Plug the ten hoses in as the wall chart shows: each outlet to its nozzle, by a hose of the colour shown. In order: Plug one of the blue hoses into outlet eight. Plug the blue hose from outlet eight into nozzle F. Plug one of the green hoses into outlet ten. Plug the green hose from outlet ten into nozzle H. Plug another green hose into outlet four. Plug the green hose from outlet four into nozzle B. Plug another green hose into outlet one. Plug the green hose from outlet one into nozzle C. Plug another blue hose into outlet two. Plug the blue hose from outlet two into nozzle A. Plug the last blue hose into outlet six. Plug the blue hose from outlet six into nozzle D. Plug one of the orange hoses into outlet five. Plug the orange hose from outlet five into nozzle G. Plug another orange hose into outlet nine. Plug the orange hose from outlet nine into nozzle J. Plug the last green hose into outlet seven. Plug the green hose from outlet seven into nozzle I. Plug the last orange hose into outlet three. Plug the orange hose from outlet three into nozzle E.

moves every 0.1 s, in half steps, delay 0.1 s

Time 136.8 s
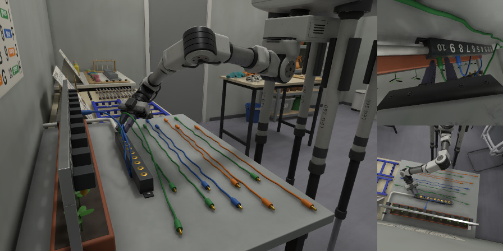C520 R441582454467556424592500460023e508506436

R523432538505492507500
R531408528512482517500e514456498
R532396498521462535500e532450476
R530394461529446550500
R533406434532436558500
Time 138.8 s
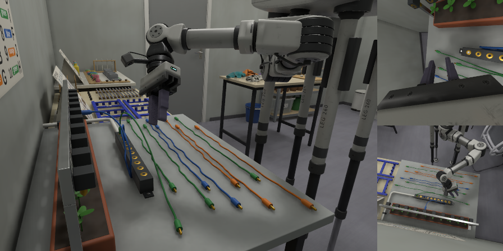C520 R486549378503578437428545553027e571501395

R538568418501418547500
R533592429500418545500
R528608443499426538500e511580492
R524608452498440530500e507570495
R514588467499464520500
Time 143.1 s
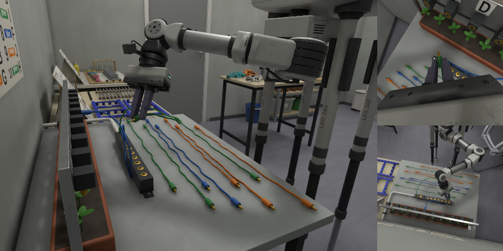C520 R469549393480584449407500537013e565511394

R422502618503538499500e429500523
R423502616502538501500e426498528
R423504616502540501500e427504531
R422504618500540500500e427502535
R424502618502540501500e423502542
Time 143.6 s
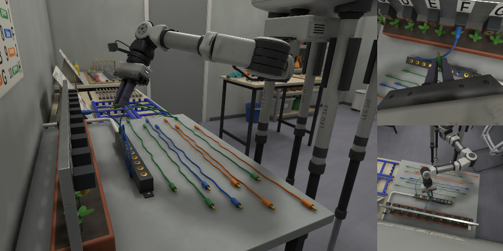C520 R449550422464584459425501567013e546511400

R424502618502538501500e427504544
R425504612502538501500e427508549
R423508587502532501500e438512545
R425512557502524501500e448510541
R437516520500514500500
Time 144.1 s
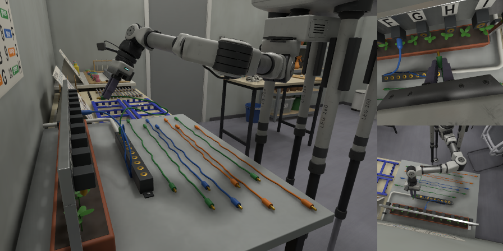C520 R429551450454585473451500587013e527512412

R452514498
R470510489
R486506493501500503500
R496502496
hold
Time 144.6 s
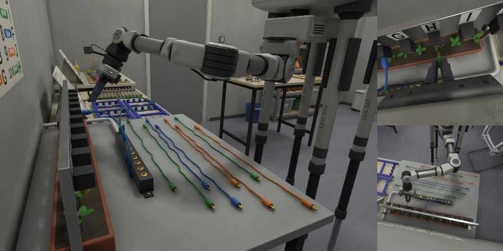C520 R418554452452585477456500590013e521515417

hold
hold
hold
hold
hold
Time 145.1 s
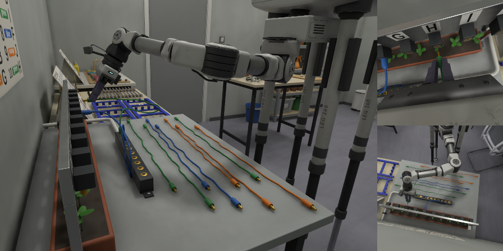C520 R418554452452584477456500590013e522515417

hold
hold
R495500497500498500500
R489500495
R485500495
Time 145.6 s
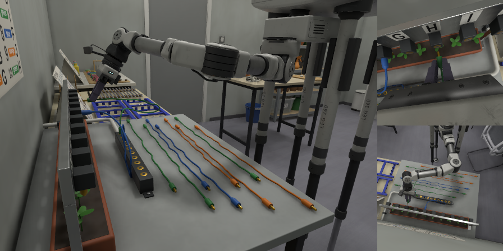C520 R418554452452584477456500590013e521515417

R483500494
R481500493
R482500491
R483498489
R483500489
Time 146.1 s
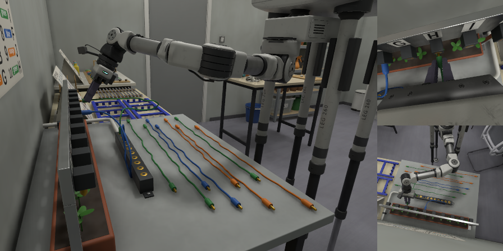C520 R414554450453585476455500590013e519515419

R485500490
R484500488
hold
hold
R491500491
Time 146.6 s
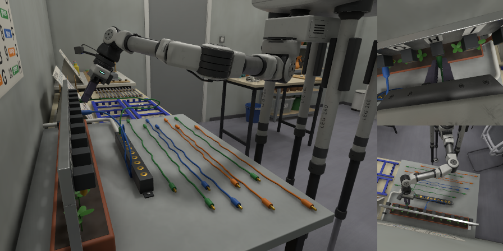C520 R412554449453585477456500590013e518516420

R490500488
R488500488
hold
hold
hold
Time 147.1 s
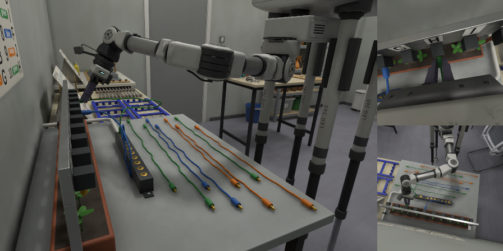C520 R412554449453585477456500590013e518516420

hold
hold
hold
hold
hold
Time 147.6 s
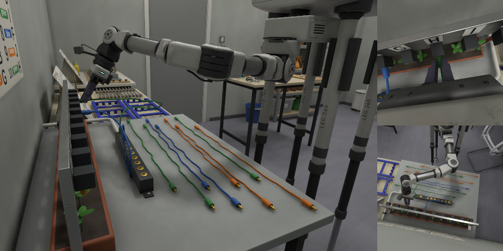C520 R412554449453585477456500590013e518516420

hold
hold
hold
hold
hold
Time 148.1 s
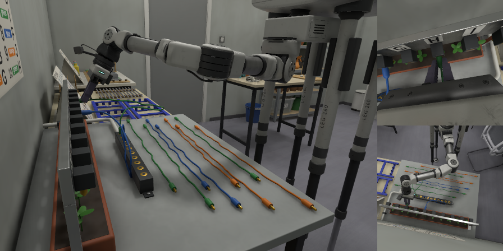C520 R412554449453585477456500590013e518516420

hold
hold
hold
hold
hold
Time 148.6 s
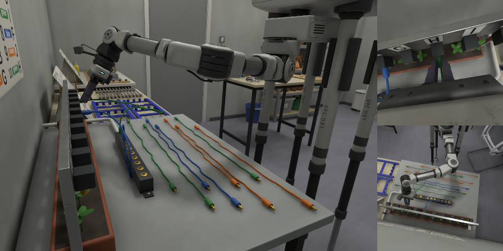C520 R412554449453585477456500590013e518516420

R500502500499498502500
R502500501498498504510
R503500499498498504508
hold
hold
hold
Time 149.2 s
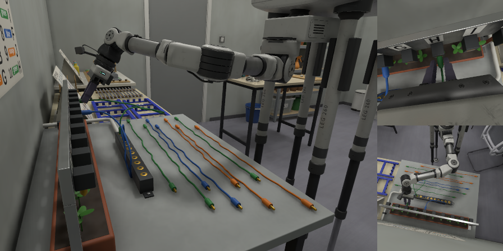C520 R412554449452584476455500589020e519516420

hold
R501496503
R516482508
R531466518500502500505
R549452536500510500500e522474482
R558452560500524500500e522474482
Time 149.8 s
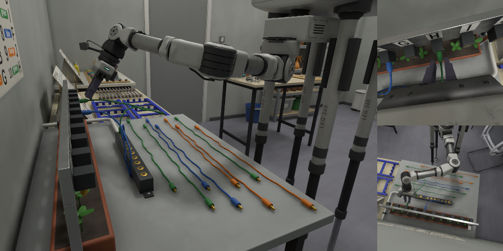C520 R416551451452584476455500590021e520515419

R550474594500550500500e520492483
R536500621500574500500e507518490
R528520637500588500500e497538496
R528524637502592501500e493544501
R530538629502592501500e488550507
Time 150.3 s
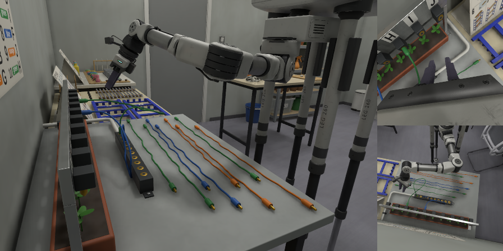C520 R427547478446584505509500600026e523515415

R529556617502592501500e483558512
R526578602502594501500e482576518
R523596585502590501500e482582522
R519606570504580502500e485584526
R515606556502564501500e486572529
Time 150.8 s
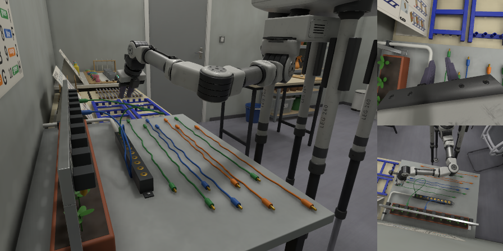C520 R434564504465584542577500564026e519531419

R506584537502538501500e488552525
R501560521500516500500
R498532508499504502500
R498516504
hold
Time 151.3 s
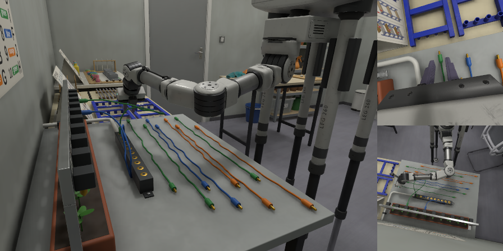C520 R435581511476583550590500544026e517543424

hold
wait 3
R495522506500502500500
R492542512500504500500
R491552513
R493544510500502500500
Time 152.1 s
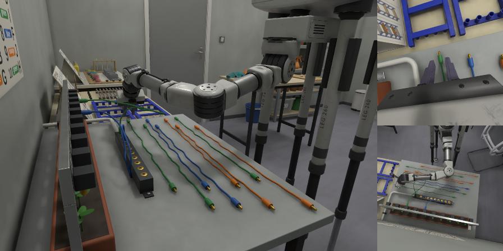C520 R434585513476583550591500542026e516545426

R496536509e497514510
R495530506e499508506
R498518504
hold
hold
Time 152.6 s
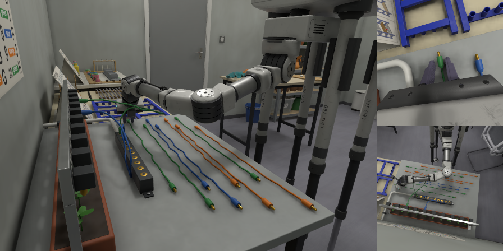C520 R433594515477583551591500542026e516549428

R500500500500500500474
hold
hold
hold
hold
hold
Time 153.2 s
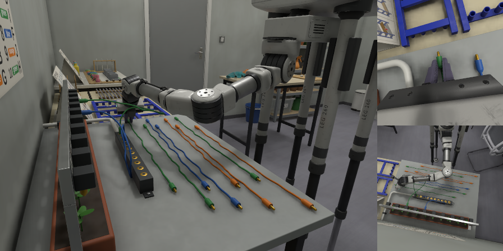C520 R433594515477583551591500542013e516549428

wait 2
R503476495
R506446487
R517410479494502499500e499444479
R528388476485506499500e495416479
R541374476471512499500
R554376476462518499500
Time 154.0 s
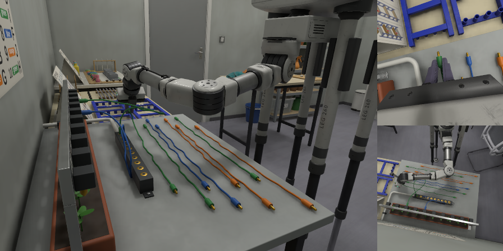C520 R436578511477585547591502540012e516539424

R579400470451522500500e499380497
R601436463443524498500
R612496453441524498500
R609542442445522498500
R589554410445522498500e535458470
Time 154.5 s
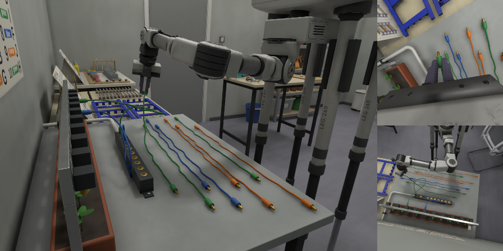C520 R456558503482598512597515520012e517513422

R564530380445522498500e544448466
R534494359447520498500e553440464
R510472353453518499500e556448468
R494458350456518498500e562444470
R491454351456518498500e562446473
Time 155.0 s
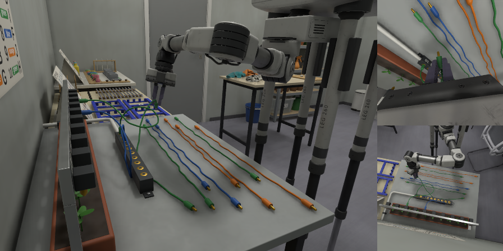C520 R470562474481594472598518495012e528501414

R490454352455518500500e565448476
R489458354457516501500e566452479
R489478354453518501500
R489506359451520500500e548506470
R490550379453520501500e521536475
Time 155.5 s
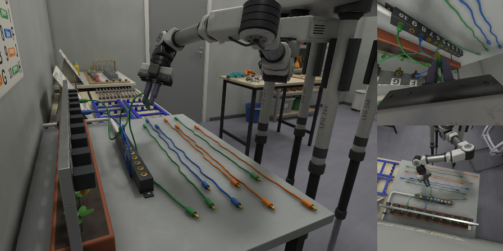C520 R468552437475578442596511474013e545489408

R491586406460516500500
R488592429469512500500
R485578446481508502500
R484560456490504502500
R486546466497502501500
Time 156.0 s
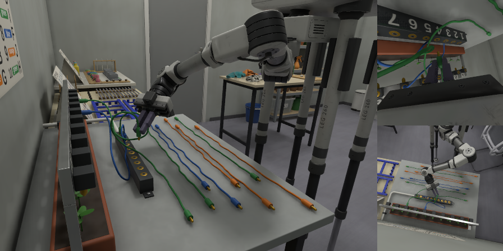C520 R466567415468558425592500461012e546499403

R490528479
R496512489
R499504497
hold
hold
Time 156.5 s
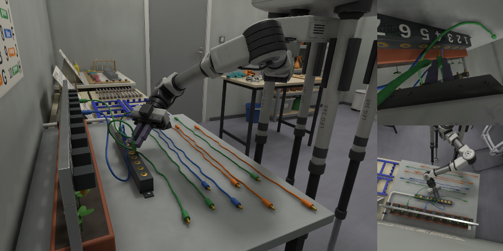C520 R463575408466556424591500459012e546502402

hold
hold
hold
hold
hold
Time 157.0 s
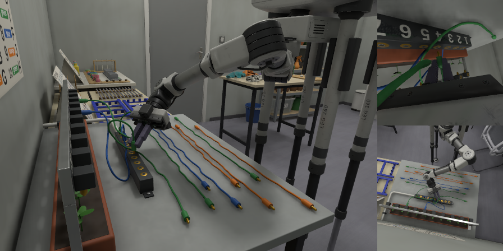C520 R463575408466556424591500459012e546503402

hold
hold
R500504500498500499500
R500510500497500501500
R500516500497500501500
R498518499
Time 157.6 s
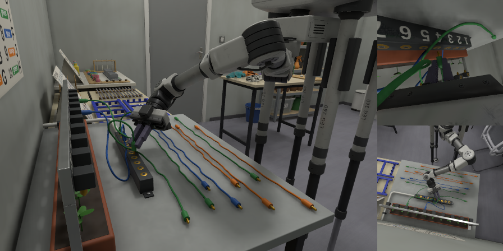C520 R463576408466555424591500460012e545503403

R498520499
R500520500
R500520500
R500522500
R500522500
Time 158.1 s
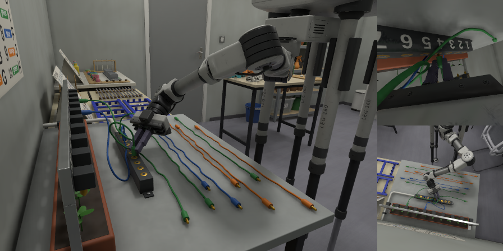C520 R463580408466554423591500460012e544506403

R500524500
hold
R500518500
R500518500
R500520500
